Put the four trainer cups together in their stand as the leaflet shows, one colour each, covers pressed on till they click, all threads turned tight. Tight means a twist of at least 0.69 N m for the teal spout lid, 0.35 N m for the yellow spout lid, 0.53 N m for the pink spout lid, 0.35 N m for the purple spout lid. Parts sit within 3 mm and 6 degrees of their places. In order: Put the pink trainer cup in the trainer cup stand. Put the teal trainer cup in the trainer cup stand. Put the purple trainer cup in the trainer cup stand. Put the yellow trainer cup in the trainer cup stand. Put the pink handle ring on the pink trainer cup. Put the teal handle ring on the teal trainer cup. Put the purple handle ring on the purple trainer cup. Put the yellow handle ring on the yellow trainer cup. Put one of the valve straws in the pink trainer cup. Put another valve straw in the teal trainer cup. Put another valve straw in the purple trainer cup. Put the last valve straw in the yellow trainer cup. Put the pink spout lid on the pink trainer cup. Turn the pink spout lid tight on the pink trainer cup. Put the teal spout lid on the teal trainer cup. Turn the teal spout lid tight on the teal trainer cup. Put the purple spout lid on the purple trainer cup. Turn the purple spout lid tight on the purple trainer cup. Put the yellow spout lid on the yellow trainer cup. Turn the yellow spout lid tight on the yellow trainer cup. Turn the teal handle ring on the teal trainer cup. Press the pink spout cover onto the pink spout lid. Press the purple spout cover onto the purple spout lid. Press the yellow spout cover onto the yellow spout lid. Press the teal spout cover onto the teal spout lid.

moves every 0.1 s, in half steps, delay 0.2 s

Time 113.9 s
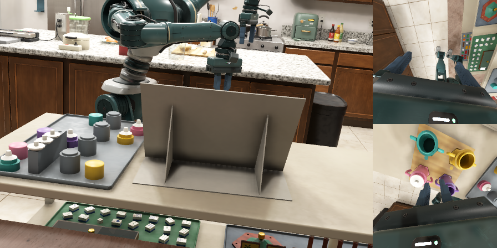C517 R534581599501600500410500456028e457533589 L575548739501600500452500412110e546484808

R407506453
R408506454
R408506454
R407506453
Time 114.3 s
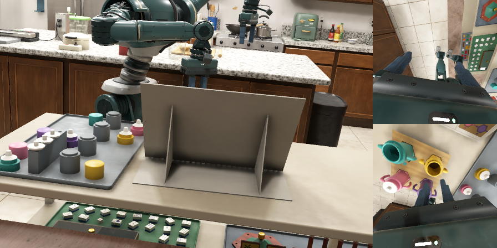C517 R513582589500600499410500456028e435532588 L575548739501600500452500412110e546484808

R407506453501500501503
R408506454
R408504454
R407504453
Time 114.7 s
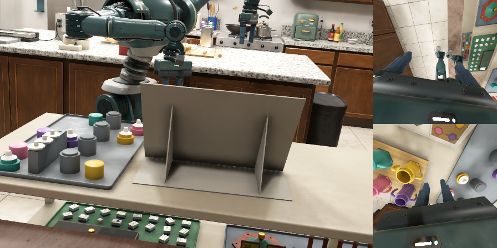C517 R493584578500600500410500456031e416529593 L575548739501600500452500412110e546484808

R407506453
R408506454e441486533
R410506453e450490532
R408504452e457490531
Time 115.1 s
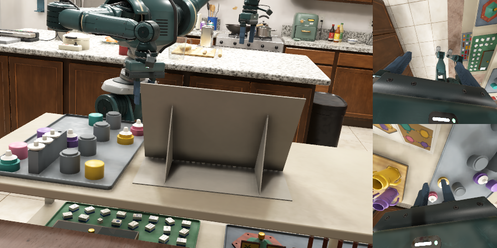C517 R472585568500600500410500455031e402525600 L575548739501600500452500412110e546484808

R407504453500500500503e460492531
R407506453
R408506454
R408506454
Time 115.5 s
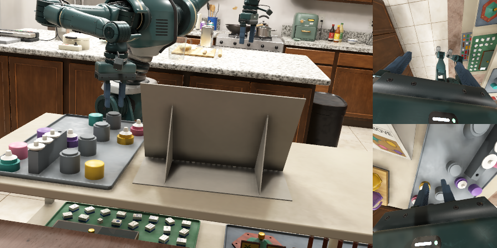C517 R451586557500600500410500455034e393523607 L575548739501600500452500412110e546484808

R407504453
R407506453
R413506456e494504506
R430508464e499506501
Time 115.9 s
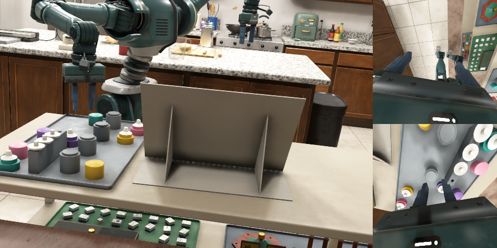C517 R430587547500600500410500455034e390521610 L575548739501600500452500412110e547484808

R450510474e501506499
R474510487
R493512496
hold
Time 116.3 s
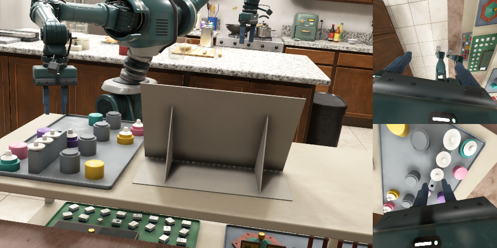C517 R416589540500600500410500456034e390523610 L575548739501600500452500412110e546484808

hold
hold
R500520500
R501540501
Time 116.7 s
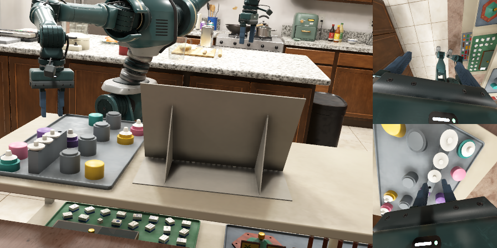C517 R416590540500600500410500455034e390523609 L575548739501600500452500412110e546484808

R501550501
R501550501
R499538501
R500524500
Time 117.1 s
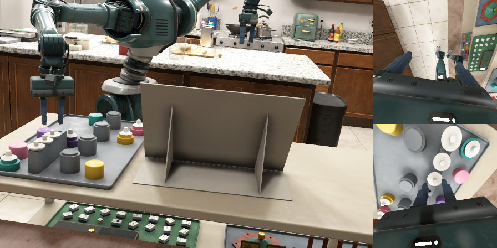C517 R416599540500600500410500456034e392524608 L575548739501600500452500412110e546484808

hold
R500502500
R499500501500500500466
hold
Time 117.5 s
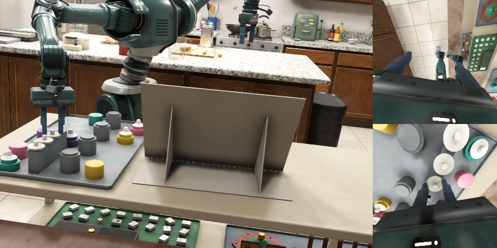C517 R417604540500600500410500455034e393524607 L575548739501600500452500412110e546484808

hold
hold
hold
hold
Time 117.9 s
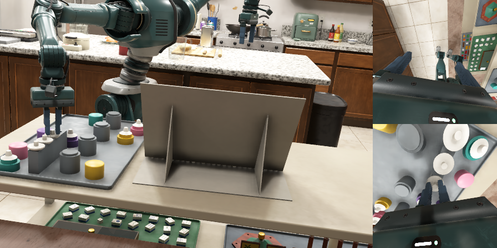C517 R416604540500600500410500455012e392524607 L575548739501600500452500412110e546484808

hold
hold
R500474500
R500444500
R503418500e485494516
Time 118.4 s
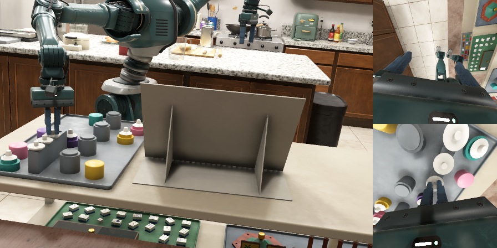C517 R416601540500600500410500455011e392523608 L575548739501600500452500412110e546484808

R507404501e488494513
R528410508e496494504
R553426517e503496497
R578452525e511502488
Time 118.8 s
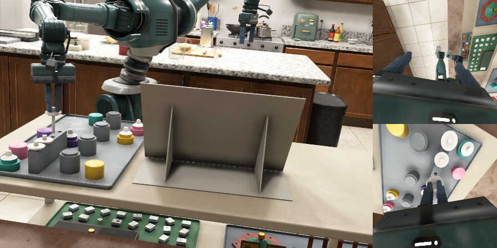C517 R419582541500600499410500456011e389522610 L575548739501600500452500412110e546484808

R596474530
R601488533
R601490533
R603490531
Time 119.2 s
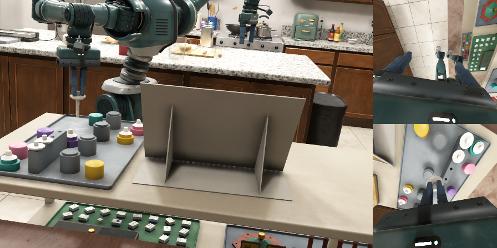C517 R439575547500600499410499455011e393522607 L575548739501600500452500412110e547484808

R603492531
R601492533
R601490533
R603490534
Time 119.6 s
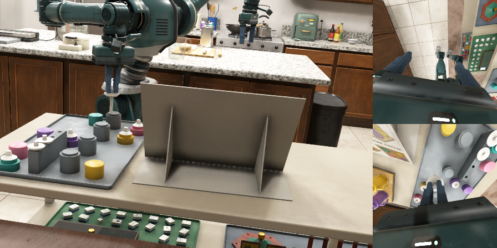C517 R461573554500600500410500455011e402524600 L575548739501600500452500412110e547484808

R603492531
R603492531
R601490533
R601490533
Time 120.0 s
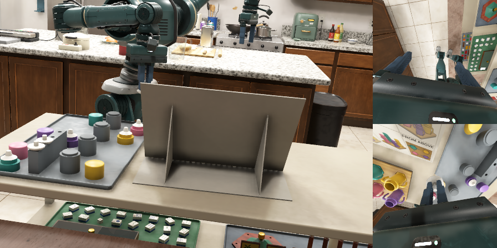C517 R484571562500600500410500455011e417528592 L575548739501600500452500412110e547484808

R600490531
R600492531e586502485
R601492533499500499500
R604490533
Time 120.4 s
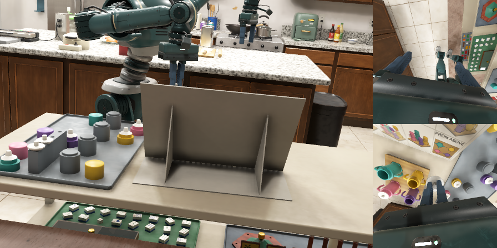C517 R507568569500600501410500455011e436530588 L575548739501600500452500412110e547484808

R601490533
R600490531
R600494531
R597508531
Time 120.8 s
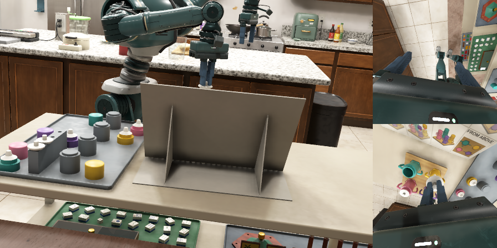C517 R529566576500600500410500455011e457530589 L575548739501600500452500412110e546484808

R587526527
R560556518
R530582509
R509586503
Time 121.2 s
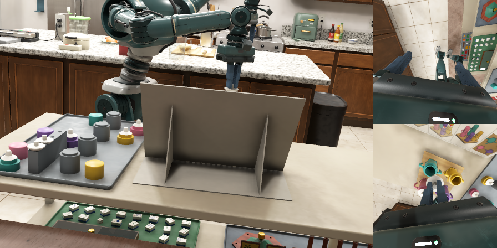C517 R548572582500600500411500455011e475531594 L575548739501600500452500412110e546484808

R501572499
R500546500
R500524500
hold
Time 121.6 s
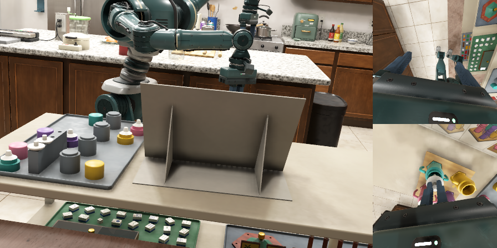C517 R549588583500600500410500455011e475538594 L575548739501600500452500412110e546484808

R499502499
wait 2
R500500500
R501504499
R501506496
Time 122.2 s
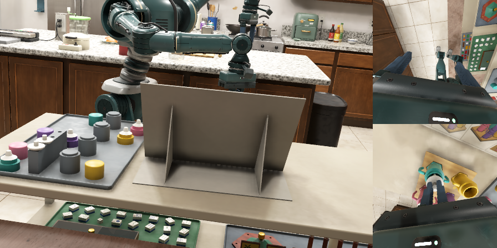C517 R549589583500600500410500455011e474538594 L575548739501600500452500412110e546484808

R501508496
R501508499
R500510500
R500510500
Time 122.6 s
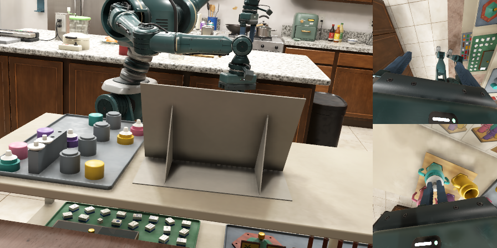C517 R549591582500600500410500455011e475539595 L575548739501600500452500412110e546484808

R500508500
R500508500500498500514
hold
hold
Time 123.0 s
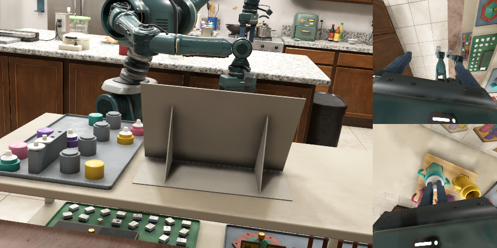C517 R549592582500600500411500455013e475539595 L575548739501600500452500412110e546484808

hold
hold
hold
R500474500
R496446499
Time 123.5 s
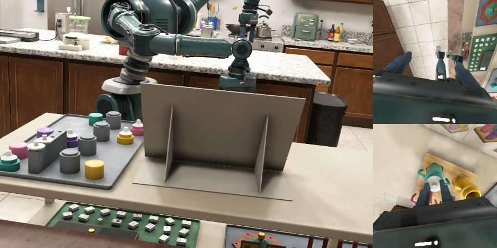C517 R549593582500600500411500455025e475540595 L575548739501600500452500412110e546484808

R477436492
R456442483
R430462472
R411482466500502500503
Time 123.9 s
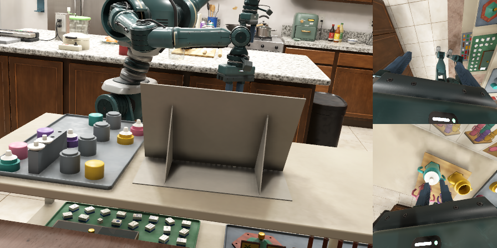C517 R544580580500600500411500455025e470535592 L575548739501600500452500412110e547484808

R404496462
R404500462501500501500
R404502462
R404502464
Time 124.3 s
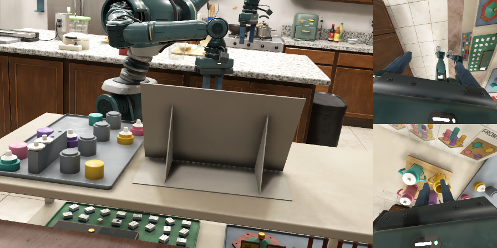C517 R524578572500600500411500455028e451534588 L575548739501600500452500412110e546484808

R403500463
R404500462
R404502462
R404502462501500501503
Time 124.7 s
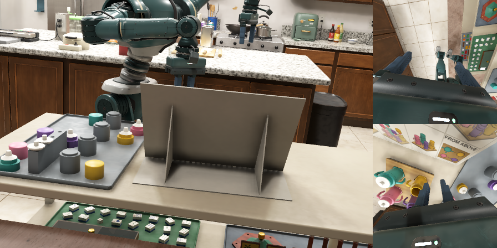C517 R502578563500600500411500455028e431532589 L575548739501600500452500412110e547484808

R404500462
R404502462
R403502463
R404502462
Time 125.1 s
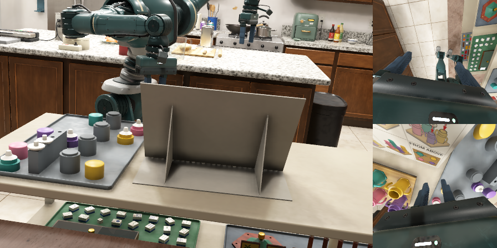C517 R481578554500600500411500455031e416528593 L575548739501600500452500412110e547484808

R404500462
R404500462
R403502463e461492521
R404502462500500500503
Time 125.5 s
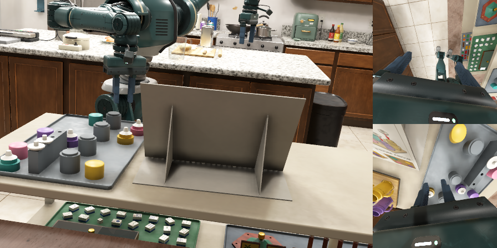C517 R459579546500600500411500455031e405524598 L575548739501600500452500412110e546484808

R404500462
R404502462
R404502462
R404504462
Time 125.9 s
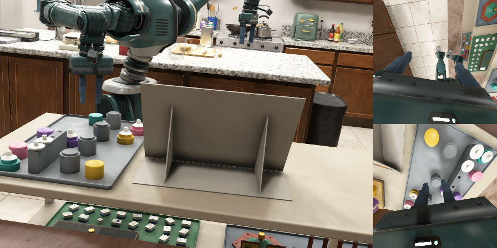C517 R438579537500600500411500455031e399523602 L575548739501600500452500412110e546484808

R410514464
R420528468
R449542479
R476550491
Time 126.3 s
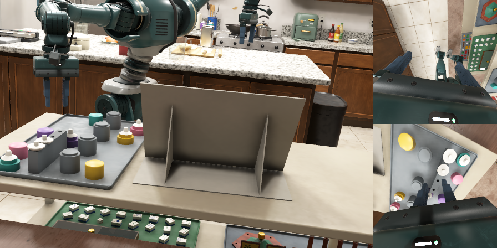C517 R418582529500600500411500455034e399523602 L575548739501600500452500412110e546484808

R491538497
R499520499
hold
R501502501
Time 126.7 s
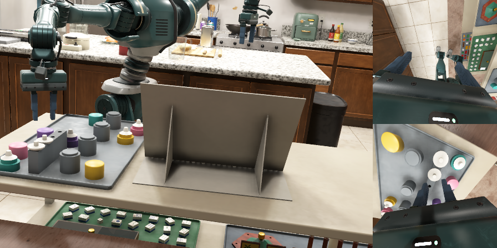C517 R414591528500600500411500455034e400524601 L575548739501600500452500412110e546484808

hold
R500500500
R500504500
R501518499
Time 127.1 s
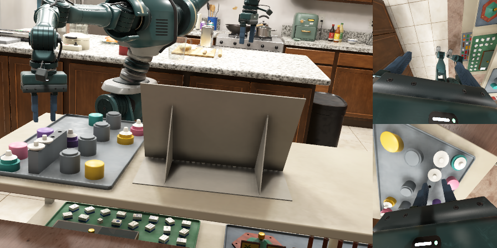C517 R414591528500600500411500455034e400523601 L575548739501600500452500412110e546484808

R501536499
R501546499
R501546499
R500536500
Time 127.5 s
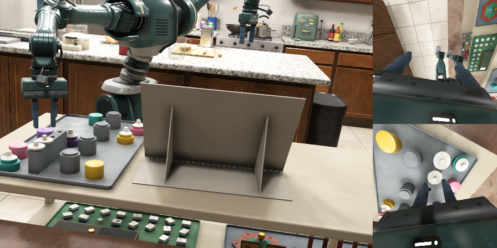C517 R415598528500600500411500455034e402525600 L575548739501600500452500412110e546484808

R500522500
R500510500
hold
hold
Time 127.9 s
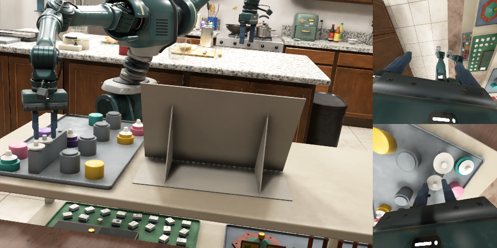C517 R415603528500600500411500455034e403526599 L575548739501600500452500412110e546484808

R500500500500500500466
hold
hold
hold
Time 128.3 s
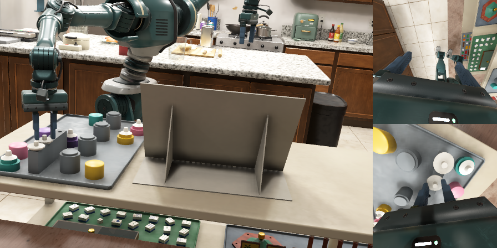C517 R415603528500600500411500455022e403526599 L575548739501600500452500412110e546484808

hold
hold
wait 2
R500474500
R500446500
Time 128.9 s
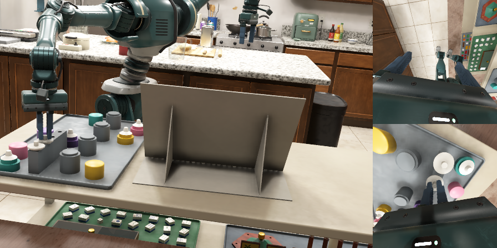C517 R415603528500600500411500455011e403526599 L575548739501600500452500412110e546484808

R501418501e479494513
R507404504
R523410516
R542426534
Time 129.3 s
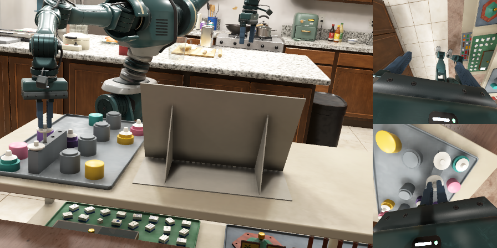C517 R415589528500600500411500455011e399524602 L575548739501600500452500412110e546484808

R562452551
R578474560
R584486566
R584492566e493504504
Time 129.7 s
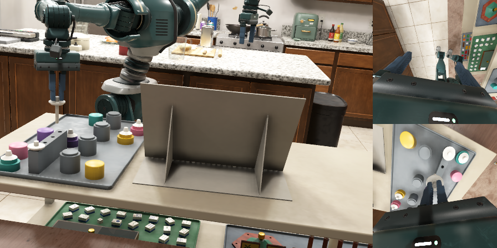C517 R426575537500600499411499455011e394521606 L575548739501600500452500412110e546484808

R584492566
R587492566
R585492567
R587492566
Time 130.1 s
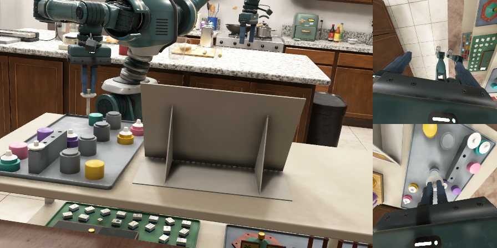C517 R444573551500600499411499455011e394521606 L575548739501600500452500412110e547483808

R585492564
R584492566
R584492566
R584492566500500500500
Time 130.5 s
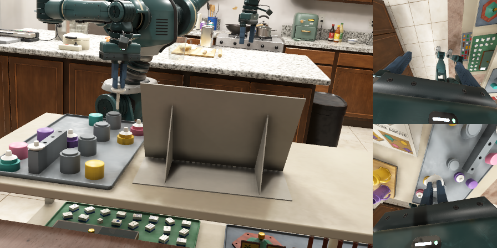C517 R463571566500600500411500455011e399522602 L575548739501600500452500412110e547483808

R585492564
R584492563
R582490564
R584490566
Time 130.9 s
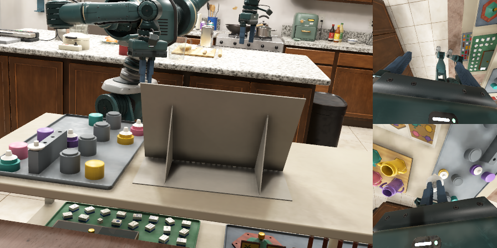C517 R482569580499600500411499455011e412526595 L575548739501600500452500412110e547483808

R585492564
R585492564
R585490564e593506483
R582494564e596502492
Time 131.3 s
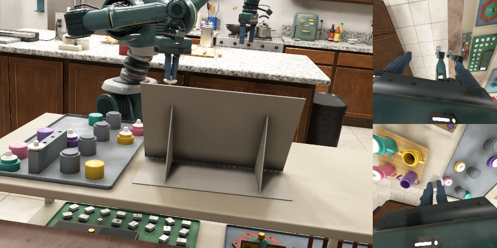C517 R501567595499600500411499455011e431531589 L575548739501600500452500412110e547483808

R578508560499500499500
R569528555
R548558537
R525580518
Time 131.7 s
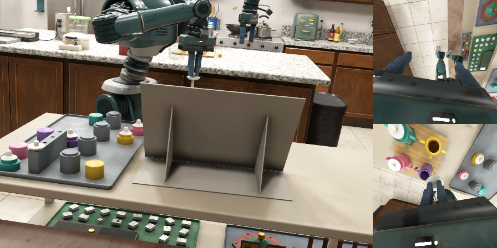C517 R519568609499600500411499455011e452533588 L575548739501600500452500412110e546484808

R507584507
R501570501
R499546499
R499524499
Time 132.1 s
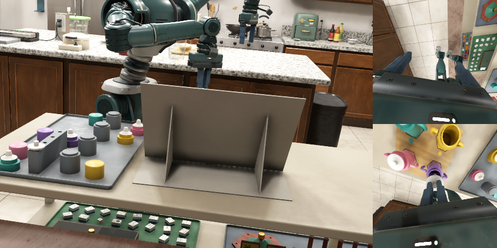C517 R524584613499600500411499455011e453539589 L575548739501600500452500412110e546484808

hold
R500502500
hold
hold
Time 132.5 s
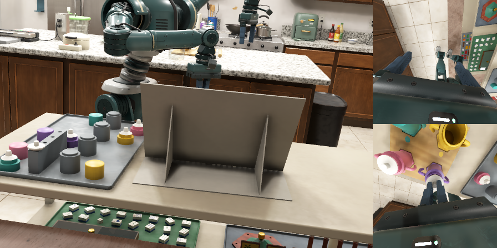C517 R524589612500600500411500455011e453540589 L575548739501600500452500412110e546484808

R500502500
R501506501
R501508501
R500510500
R500510500
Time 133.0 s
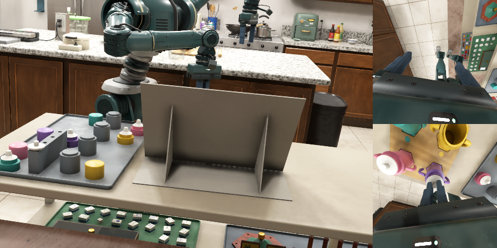C517 R524590613500600500411500455011e453541589 L575548739501600500452500412110e546484808

R500510500
R500508500500500500514
hold
hold
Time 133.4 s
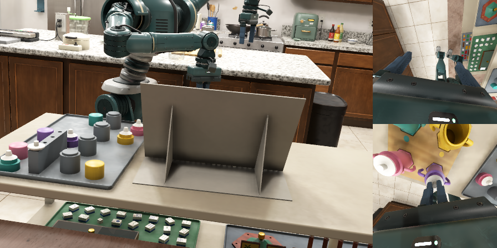C517 R524592613500600500411500455016e453541589 L575548739501600500452500412110e546484808

hold
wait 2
R499474499
R496452496
R478448482
